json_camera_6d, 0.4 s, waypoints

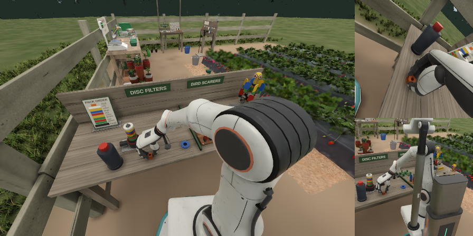R -166 219 711, 0 74 68, -100 5 -5, 18, tips 21 45 176, 35 83 178, 9 86 178, -14 58 83, -30 58 75. Base. Camera 671, 0 -74 -68
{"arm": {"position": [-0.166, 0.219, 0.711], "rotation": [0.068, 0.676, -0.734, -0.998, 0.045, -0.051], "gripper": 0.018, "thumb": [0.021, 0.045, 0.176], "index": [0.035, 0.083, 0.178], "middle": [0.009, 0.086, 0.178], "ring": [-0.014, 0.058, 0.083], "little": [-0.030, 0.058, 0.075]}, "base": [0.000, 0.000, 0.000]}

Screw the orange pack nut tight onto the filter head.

{"arm": {"position": [-0.166, 0.211, 0.703], "rotation": [0.055, 0.676, -0.735, -0.998, 0.037, -0.041], "gripper": 0.003, "thumb": [0.026, 0.083, 0.161], "index": [0.030, 0.063, 0.170], "middle": [0.008, 0.069, 0.170], "ring": [-0.014, 0.060, 0.079], "little": [-0.031, 0.060, 0.072]}, "base": [0.000, 0.000, 0.000]}
